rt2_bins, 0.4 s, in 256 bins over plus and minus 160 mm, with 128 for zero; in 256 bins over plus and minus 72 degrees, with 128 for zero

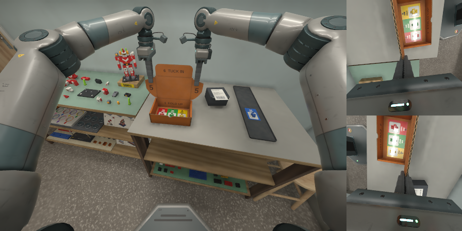R 692 -123 185, -5 0 -100, 99 -12 -5, 3. L 724 123 185, -5 1 -100, -99 13 5, 2. Base. Head 0 45. Camera 138 0 498, 70 0 -71, 0 -100 0

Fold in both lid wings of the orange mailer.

0 115 134 128 126 125 69 255 113 126 128 128 123 187 255 128 128 128 128 128
